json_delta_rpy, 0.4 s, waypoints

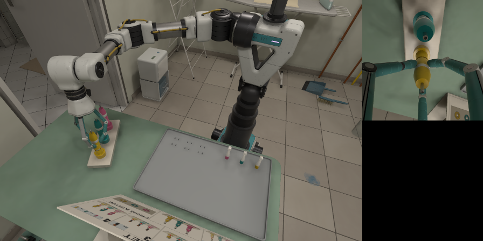R 677 -416 102, 12 11 -99, -11 99 10, 21, tips 0 -18 198, 14 8 199, -14 8 199. Base. Camera 912 95 704, -60 -35 -72, -51 86 1

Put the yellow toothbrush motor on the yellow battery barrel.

{"arm": {"position": {"x": 1.8, "y": 1.2, "z": -3.0}, "rotation": {"roll": -3.0, "pitch": 4.0, "yaw": -0.1}, "grip": 0.04, "thumb": {"thumb_x": 0.0, "thumb_y": 22.4, "thumb_z": -7.9}, "index": {"index_x": -29.5, "index_y": -17.2, "index_z": -14.0}, "middle": {"middle_x": 29.1, "middle_y": -18.6, "middle_z": -14.9}}, "base": {"forward": 0.0, "left": -0.1, "turn_left": 0.0}}
